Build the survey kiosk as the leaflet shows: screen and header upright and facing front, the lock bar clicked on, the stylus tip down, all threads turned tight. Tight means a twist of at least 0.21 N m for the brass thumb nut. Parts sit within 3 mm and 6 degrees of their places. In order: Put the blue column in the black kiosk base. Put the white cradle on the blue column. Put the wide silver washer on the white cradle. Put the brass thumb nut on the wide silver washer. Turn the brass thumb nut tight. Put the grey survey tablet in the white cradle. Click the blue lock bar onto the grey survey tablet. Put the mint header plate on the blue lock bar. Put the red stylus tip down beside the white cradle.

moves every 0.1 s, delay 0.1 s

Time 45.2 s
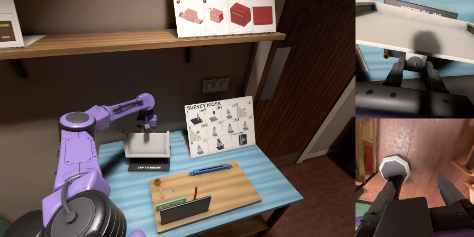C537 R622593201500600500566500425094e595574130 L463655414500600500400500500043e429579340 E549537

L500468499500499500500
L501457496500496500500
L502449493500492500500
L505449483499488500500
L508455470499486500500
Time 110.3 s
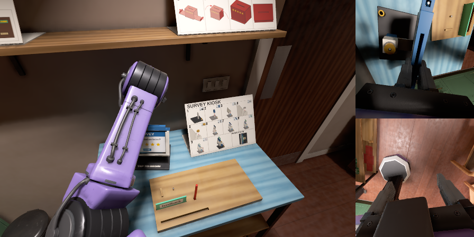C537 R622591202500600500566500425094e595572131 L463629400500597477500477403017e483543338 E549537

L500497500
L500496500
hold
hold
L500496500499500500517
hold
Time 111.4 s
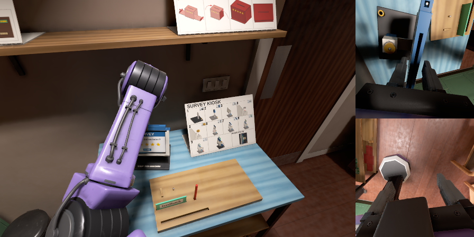C537 R622590201500600500566500425094e595572131 L463628400500597476500476403034e482543338 E549537

L504476496
L510471486
L517476469
L523486453500500500497e528468463
L525496443
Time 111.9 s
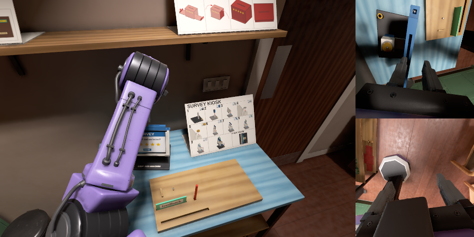C537 R622590201500600500566500425094e596572130 L467618395500597476500476403034e485535332 E549537

L525502440500500499500
L523507439501498495500
L521510440503497491500
L516514440505494487500e499475459
L511520443506492486500e492478466
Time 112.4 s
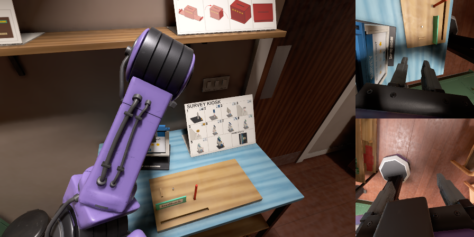C537 R622591201500600500566500425094e595572131 L477619369505598479500479402031e494522312 E549537

L506534455506489487500e487487486
L504547470506487491500e486497507
L509555479506486499500e499507514
L516555480506487507500e516512510
L523552475505490513500e533517501
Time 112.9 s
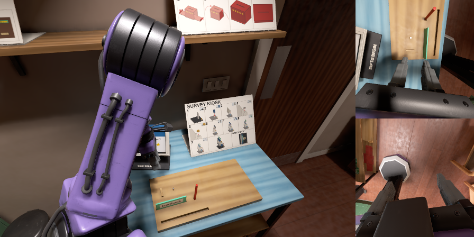C537 R622590202500600500566500425094e596572131 L482636350523597492515488402031e491517307 E549537

L526547470504493516500
L526543467503495515500
L523538470503497512500
L515532481502499507500
L506524492
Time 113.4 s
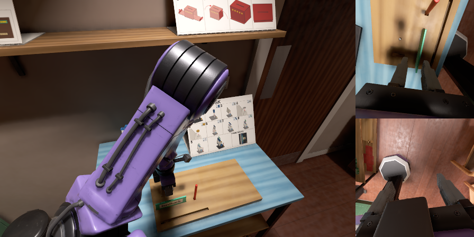C537 R622591202500600500566500425094e595572131 L493658338502600500527499404031e506527307 E549537

L501514499
hold
hold
hold
hold
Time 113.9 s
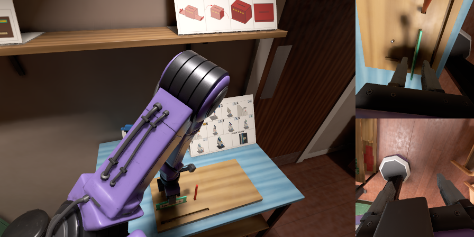C537 R622590201500600500566500425094e595572130 L495664335500600500527500404031e508530310 E549537

L500505500
L500510500
L500515499e498510516
L500517499e498512518
L500518499e497513519
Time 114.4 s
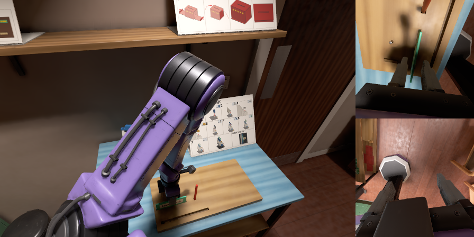C537 R622591201500600500566500425094e595572131 L495667335500600500527500404031e507532314 E549537

L500517500
L500516500
L500515500
L500514500
L500512500
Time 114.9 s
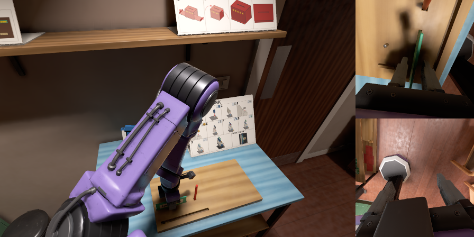C537 R622591201500600500566500425094e595572130 L495675335500600500527500404031e508539321 E549537

hold
hold
hold
L500500500500500500469
hold
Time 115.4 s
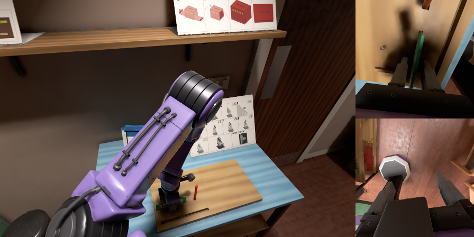C537 R622591201500600500566500425094e595572131 L495679335500600500527500404031e510542321 E549537

hold
hold
hold
hold
L500494500
L499487500
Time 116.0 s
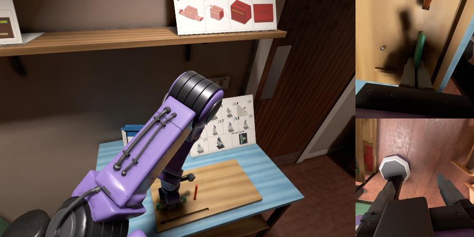C537 R622591201500600500566500425094e595572131 L495679335500600500527500404008e510542321 E549537

L495481502
L488480504
L472481512
L458483519499501500500
L450481525497503499500
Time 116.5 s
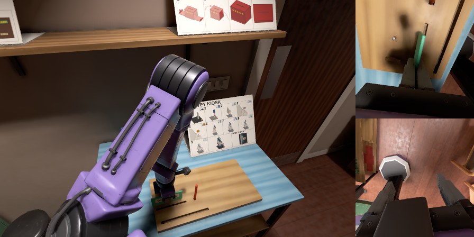C537 R622591202500600500566500425094e595572131 L488670338500600500527500404008e502534321 E549537

L450476529494506499500
L456469532492509499500e503501498
L463463533490511499500e506503498
L472458536489512499500
L478455538489512500500
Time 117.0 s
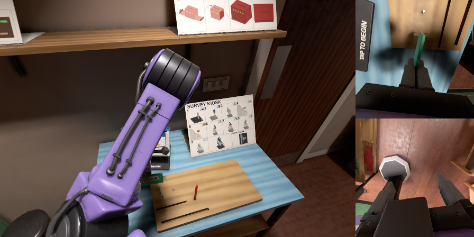C537 R622591201500600500566500425094e595572131 L468657352502599489515489402008e498533322 E549537

L485454541490512500500
L490454543491510500500
L495454545494507500500
L498456547e489502509
L501457549
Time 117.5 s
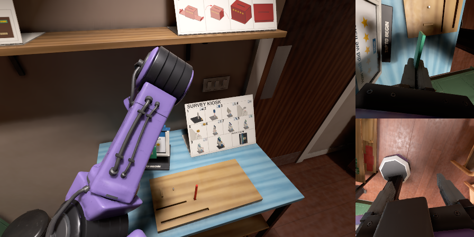C537 R622591201500600500566500425094e595572130 L462635371500597476500476403008e495532324 E549537

L503459551
L504461552
L504463553
L504469551
L504477546
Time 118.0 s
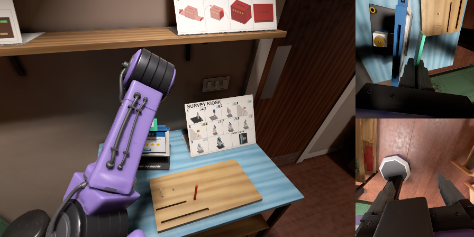C537 R622591201500600500566500425094e595572131 L462616394499597475500475403008e487535331 E549537

L504493529
L503506511
L503510501
hold
hold
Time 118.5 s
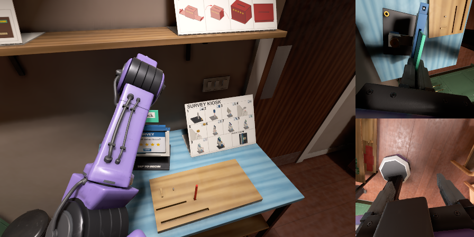C537 R622591201500600500566500425094e595572130 L463615403500597475500475403008e480541337 E549537

hold
hold
hold
hold
L499503497500501502500
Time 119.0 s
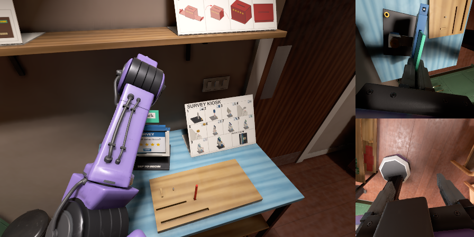C537 R622591201500600500566500425094e595572130 L463615403500597476499476403008e481541337 E549537

L498506496500501504500
L498507495500501504500
L500506497500501503500
L500505499
L500504501500500501500
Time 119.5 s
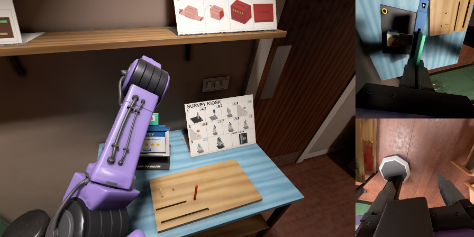C537 R622591201500600500566500425094e595572131 L462618402495597476499475403008e483541336 E549537

L500503503
L501503503
L502504501
L504503499
L503503499500500499500
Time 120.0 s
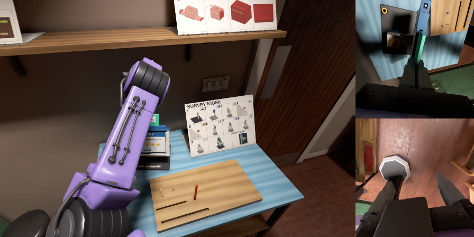C537 R622591201500600500566500425094e595572131 L463619402494597475500475403008e483543337 E549537

L501504498500500498500
L500507497500499496500
L499508497500499496500
L499505498500499497500e499502501
hold
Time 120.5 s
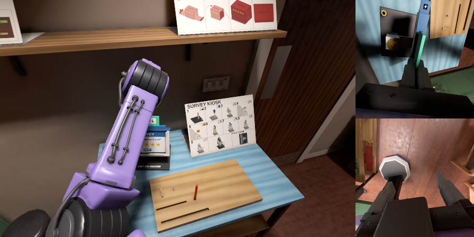C537 R622591201500600500566500425094e595572130 L463622401499597475499475403008e483542337 E549537

hold
hold
L500500500
L500500500500500499518
hold
hold
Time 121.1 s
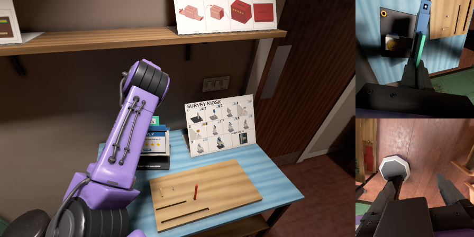C537 R622590201500600500566500425094e595572131 L463622401500597475500475403020e483543337 E549537

hold
L500499500
L500493502
L500486503
L500477506
L503471507
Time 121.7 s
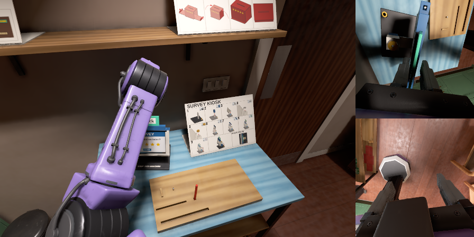C537 R622590201500600500566500425094e595572131 L463619402500597476499476403026e482542337 E549537

L517472507
L533478506501501500503
L549490501502503500500
L557500495503504500500
L559508487504504500500e538494480
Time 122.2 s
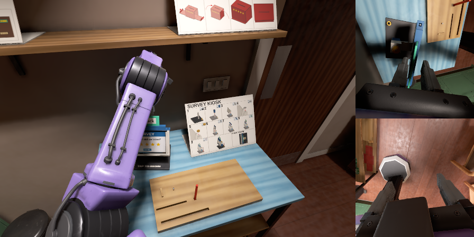C537 R622590201500600500566500425094e596572131 L473609405500597477498477403029e484540335 E549537

L557512481505504500500
L553514475505504500500
L550516470504504499503
L546517464504505499500
L542519460504505499500e533492461
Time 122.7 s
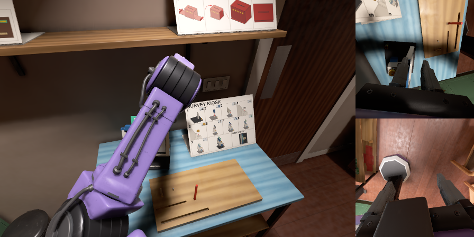C537 R622591201500600500566500425094e595572131 L499615396498599484492484402032e501536324 E549537

L537520456504505499500
L532520453504504499500
L525521450504504499500e514486459
L520523447504504499500e502480463
L514524446504504499500e491476469
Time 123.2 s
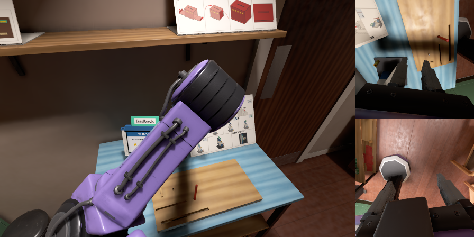C537 R622591201500600500566500425094e595572131 L516624375498600491484491402032e513532305 E549537

L510525446504504499500e485476475
L505527447504505499500e482478482
L502531449504505499500e482483490
L500536457e490493500
L499538468502502499500e500502508
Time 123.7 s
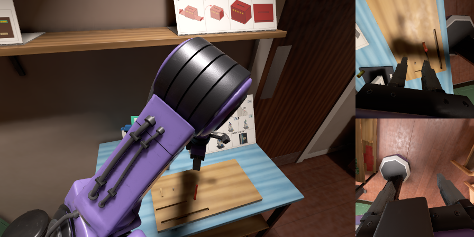C537 R622591201500600500566500425094e595572131 L520637351499600499477498403032e508522294 E549537

L498533483e505508513
L499525493e505509514
L499514499
L500505500
hold
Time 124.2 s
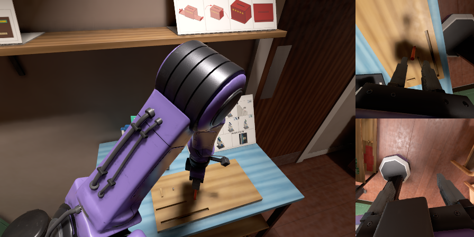C537 R622591201500600500566500425094e595572130 L520650342500600500475500403032e508524298 E549537

hold
L500504500
L500510501
L500516501
L500518501
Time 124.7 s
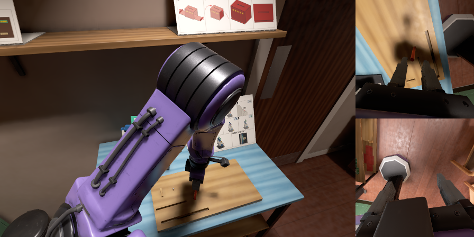C537 R622591201500600500566500425094e595572131 L520652342500600500475500403032e509525300 E549537

L500518500
L499516500
L500514500
L500512500
L500507500
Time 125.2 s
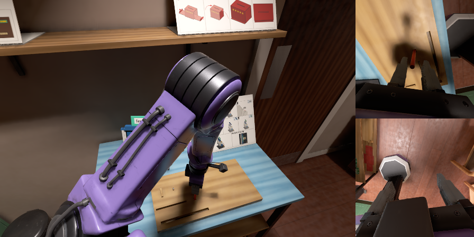C537 R622591201500600500566500425094e595572131 L520660342500600500475500403032e511530306 E549537

hold
hold
L500500499500500500468
hold
hold
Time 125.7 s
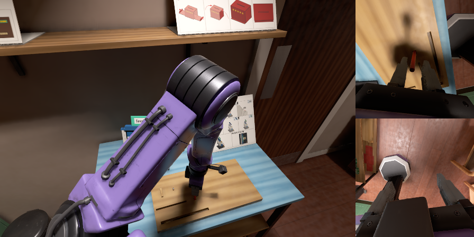C537 R622591201500600500566500425094e595572131 L520662342500600500475500403032e511531307 E549537

hold
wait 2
L499495500
L500488500
L501481501
L504477504
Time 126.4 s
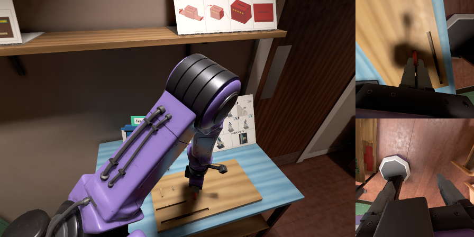C537 R622591201500600500566500425094e595572130 L520660342500600500475500403008e511530306 E549537

L512475516
L520476530
L521480543
L517484552
L509486558
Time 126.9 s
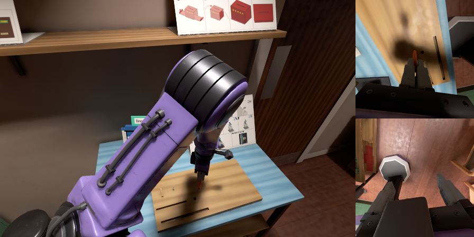C537 R622591202500600500566500425094e595572131 L526649352500600500475500403008e511528302 E549537

L501487560500500499500
L494488559
L489489559500500499500
L484490558
L480491557
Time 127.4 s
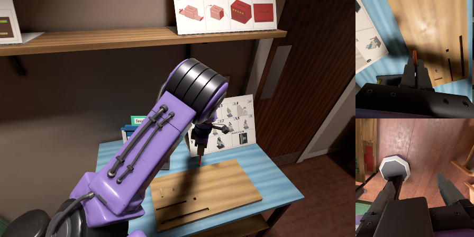C537 R622591201500600500566500425094e595572131 L527643378501600499475499403008e508535316 E549537

L476491555501500499500
L472491553
L468492550
L464493548500501499500
L460495545
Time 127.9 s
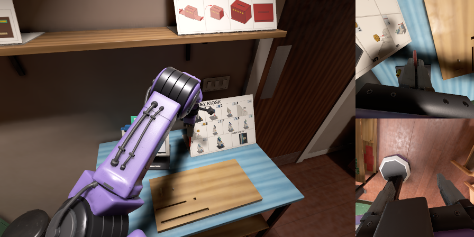C537 R622591201500600500566500425094e595572131 L515639404502600499475500403008e499544331 E549537

L456496541
L451499534
L449503526
L454512515
L464519506
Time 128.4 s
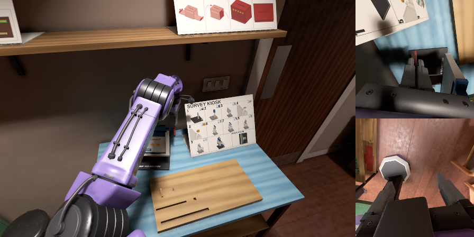C537 R622590201500600500566500425094e595572130 L494638421503600498474499403008e485556343 E549537

L479521501
L491519499500500500500
L498512499
hold
hold
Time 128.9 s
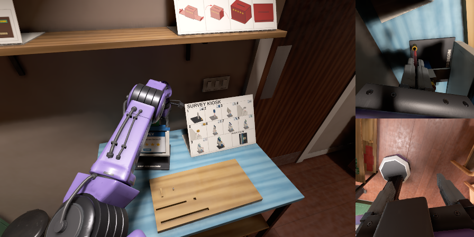C537 R622591201500600500566500425094e595572131 L484646422503600499475499403008e480560345 E549537

hold
hold
L501503500
L501508501
L500512501
L500513501
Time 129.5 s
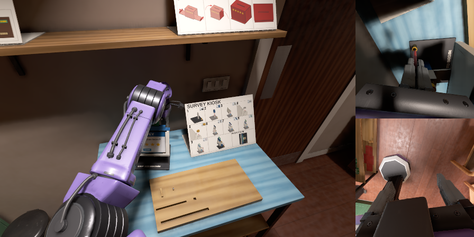C537 R622591201500600500566500425094e595572131 L484647423503600499475499403008e480561346 E549537

L500514500
L500515500
L500517500
L500518500
L500517500
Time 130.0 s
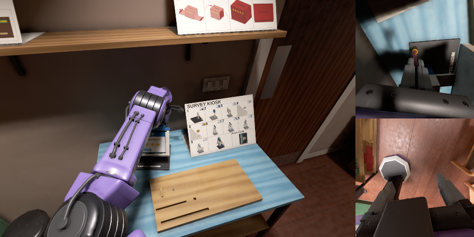C537 R622591201500600500566500425094e595572131 L484654423503600498474499403008e480566347 E549537

L500515500
L500509500
hold
hold
L500500500
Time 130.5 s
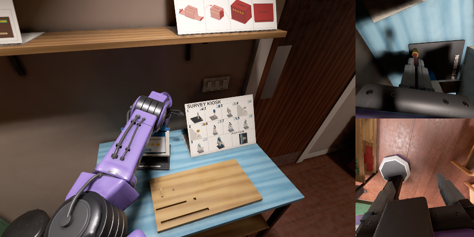C537 R622591201500600500566500425094e595572131 L484660423503600499475499403008e480570347 E549537

hold
L500500500500500500520
hold
hold
hold
L500499500
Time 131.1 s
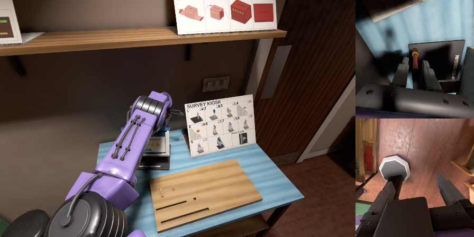C537 R622591201500600500566500425094e595572131 L484660423503600499475499403028e480570347 E549537

L500494500
L499487500
L499477500
L497468501e501479495
L488460505e495480496
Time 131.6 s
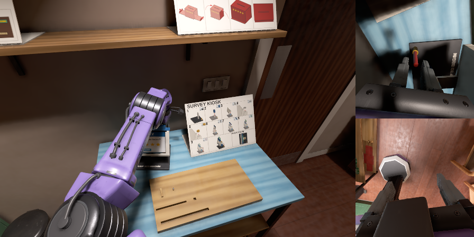C537 R622591201500600500566500425094e595572130 L484654423503600499475500403028e480567347 E549537

L479456509
L471459512500500500500
L469466513
L477483510
L487499506
